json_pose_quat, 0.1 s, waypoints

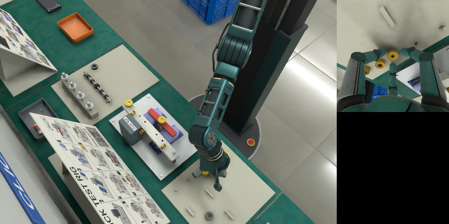R 450 238 26, 4 -10 -99, 39 -92 10, 40, tips 0 -28 152, 25 14 152, -25 14 153. Base. Camera 810 405 1051, -35 -37 -86, -76 65 3
{"arm": {"position": [0.450, 0.238, 0.026], "rotation": [0.051, 0.979, 0.197, 0.010], "gripper": 0.040, "thumb": [0.000, -0.028, 0.152], "index": [0.025, 0.014, 0.152], "middle": [-0.025, 0.014, 0.153]}, "base": [0.000, 0.000, 0.000]}

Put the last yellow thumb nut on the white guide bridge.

{"arm": {"position": [0.450, 0.238, 0.019], "rotation": [0.050, 0.980, 0.193, 0.012], "thumb": [0.000, -0.029, 0.152], "index": [0.024, 0.014, 0.152]}}
